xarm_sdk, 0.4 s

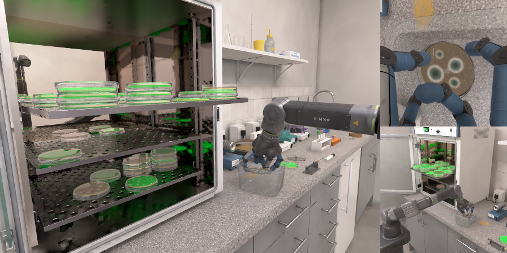R 511 -364 77, 37 -23 -90, -71 55 -44, 0, tips 0 -34 142, 50 0 147, 0 -21 94, -50 0 147. Camera 86 379 366, 73 -67 -15, -68 -73 -3
arm.set_servo_cartesian([511.1, -363.8, 77.1, -154.0, 2.2, -126.3])
arm.set_gripper_position(0)
arm.move_thumb(0.0, -34.4, 141.5)
arm.move_index(50.0, 0.0, 146.7)
arm.move_middle(0.0, -20.7, 94.1)
arm.move_ring(-50.0, 0.0, 146.7)

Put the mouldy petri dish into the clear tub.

arm.set_servo_cartesian([513.6, -366.5, 29.8, -157.5, 2.1, -127.3])
arm.move_thumb(0.0, -34.2, 141.5)
arm.move_index(44.9, 0.0, 146.8)
arm.move_middle(0.0, -20.7, 93.8)
arm.move_ring(-44.9, 0.0, 146.8)
